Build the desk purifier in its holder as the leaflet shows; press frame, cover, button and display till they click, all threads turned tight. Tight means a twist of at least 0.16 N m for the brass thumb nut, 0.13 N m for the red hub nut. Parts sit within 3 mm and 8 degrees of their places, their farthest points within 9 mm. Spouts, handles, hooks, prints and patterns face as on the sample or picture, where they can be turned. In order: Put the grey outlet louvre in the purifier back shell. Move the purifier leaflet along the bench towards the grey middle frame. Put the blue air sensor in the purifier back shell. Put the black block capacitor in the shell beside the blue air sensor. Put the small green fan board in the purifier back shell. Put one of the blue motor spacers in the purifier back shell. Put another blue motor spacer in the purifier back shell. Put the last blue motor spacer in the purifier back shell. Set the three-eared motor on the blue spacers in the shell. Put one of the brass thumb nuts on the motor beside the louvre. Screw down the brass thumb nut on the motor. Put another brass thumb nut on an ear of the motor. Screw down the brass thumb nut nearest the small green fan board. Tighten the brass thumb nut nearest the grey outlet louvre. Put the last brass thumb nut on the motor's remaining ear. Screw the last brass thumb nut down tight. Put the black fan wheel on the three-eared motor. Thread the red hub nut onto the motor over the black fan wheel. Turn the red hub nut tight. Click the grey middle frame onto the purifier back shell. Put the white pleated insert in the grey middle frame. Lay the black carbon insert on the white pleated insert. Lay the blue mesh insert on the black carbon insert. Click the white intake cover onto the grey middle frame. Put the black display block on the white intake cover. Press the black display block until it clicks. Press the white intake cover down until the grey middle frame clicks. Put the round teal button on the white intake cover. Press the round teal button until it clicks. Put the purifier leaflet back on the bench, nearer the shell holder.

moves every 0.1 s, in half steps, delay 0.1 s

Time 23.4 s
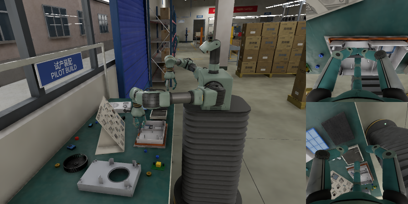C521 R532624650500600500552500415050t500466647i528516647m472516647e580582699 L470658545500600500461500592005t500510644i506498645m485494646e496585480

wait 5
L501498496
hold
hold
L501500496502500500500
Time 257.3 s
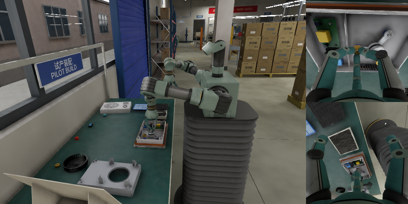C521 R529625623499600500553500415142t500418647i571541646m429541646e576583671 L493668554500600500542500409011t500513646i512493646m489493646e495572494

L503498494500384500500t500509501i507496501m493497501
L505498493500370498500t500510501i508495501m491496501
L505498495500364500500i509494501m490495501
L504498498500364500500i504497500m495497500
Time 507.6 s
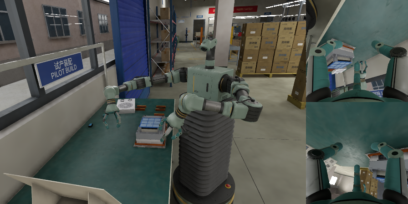C521 R430654538514587452596501529079t500452646i541524647m458524647e471601618 L513633472453586519461499408080t500548646i541476646m459476646e610592455

hold
R503496500
hold
hold
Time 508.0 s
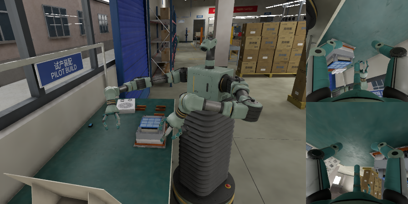C521 R430653535512586451597501525079t500452646i541524647m458524647e472601615 L513633472453586519461499408080t500548646i541476646m459476646e610592455

hold
hold
hold
R505498504
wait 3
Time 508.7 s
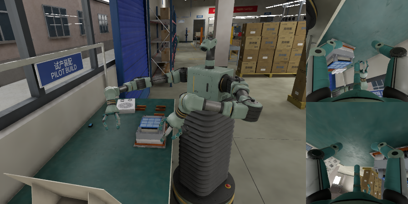C521 R430653535512586451597501525079t500452646i541524647m458524647e472601616 L513633472453586519461499408080t500548646i541476646m459476646e610592455

hold
B497500495
R503496503 B488501481
B476503462
B467505447
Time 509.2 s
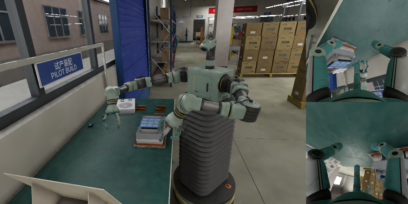C521 R429654541511586451598500522079t500452646i541524647m458524647e473601619 L510634475454586521458500409080t500548646i541476646m459476646e609592456

B463505442
B466504447
B474503461
B488501480
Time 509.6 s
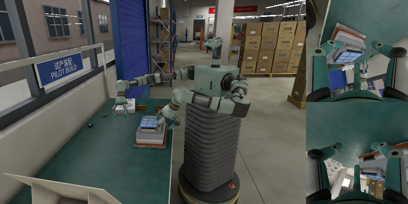C521 R438652578502586449600501507079t500452646i541524647m458524647e491601647 L508632500457586527445498417080t500548646i541476646m459476646e601592464

B499498489
B505492483
B506485468
L503492513500500500500 B507478454
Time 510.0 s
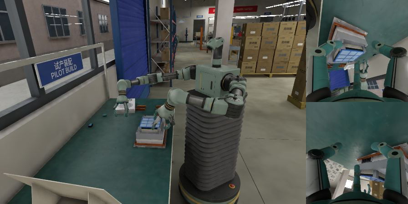C521 R436654586501587450600500502079t500452646i541524647m458524647e495602653 L501634505459586530441500419080t500548646i541476646m459476646e594592467

B508473442
B509468433
B509465426
B510463422
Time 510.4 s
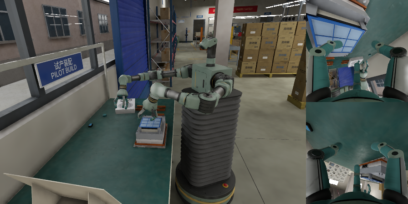C521 R429653622493586450599501487079t500452646i541524647m458524647e498601681 L482633532463586536430500429080t500548646i541476646m459476646e567592480

L502498499 B510463420
B511464421
B510466426
B509469433
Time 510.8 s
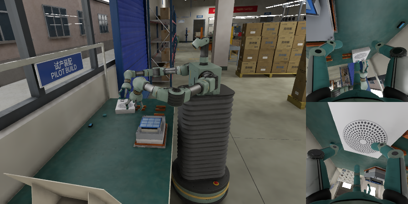C521 R428653682481586453593501463079t500452646i541524647m458524647e508601718 L458633582474586544414500448080t500548646i541476646m459476646e531592507

B507473443
B506479454
B505485467
B503492482
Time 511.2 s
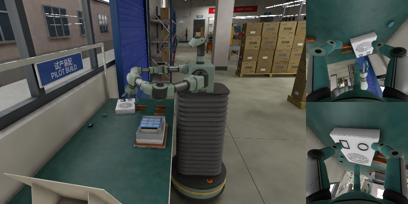C521 R436653719474586456586500449079t500452646i541524647m458524647e522601744 L450633615481586547407500462080t500548646i541476646m459476646e509592532

hold
hold
hold
hold
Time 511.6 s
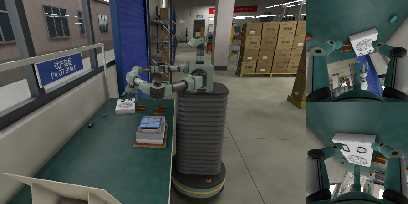C521 R437653722473586457585501448079t500452646i541524647m458524647e524601748 L449633618481586548407500464080t500548646i541476646m459476646e505592537

hold
hold
hold
hold
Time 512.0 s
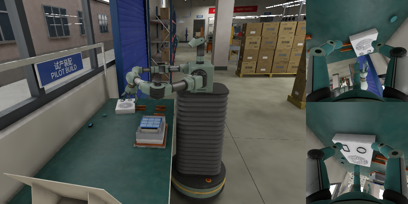C521 R437653722473586457585501448079t500452646i541524647m458524647e524601748 L449633619481586547407500464080t500548646i541476646m459476646e505592537

hold
R504498479 L495506511
R502502466 L483518528
R501512456 L468536554
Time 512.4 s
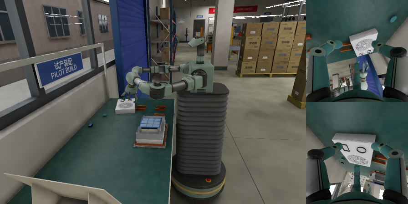C521 R437653721473586457585501448079t500452646i541524647m458524647e524601748 L449634619481586548407500464080t500548646i541476646m459476646e505592537

R499524462 L452552572
R501530474 L442562590
R502532486 L437568598
R503520496 L437570600
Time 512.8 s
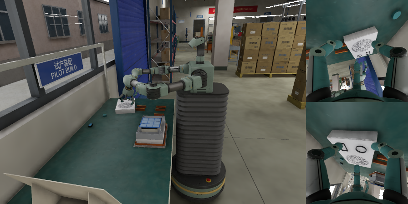C521 R437657716473586457585501448079t500452646i541524647m458524647e523604747 L442641629482586548407500464080t500548646i541476646m459476646e499596548

L443566593
L458562569
L473552544
L488544518500500502500
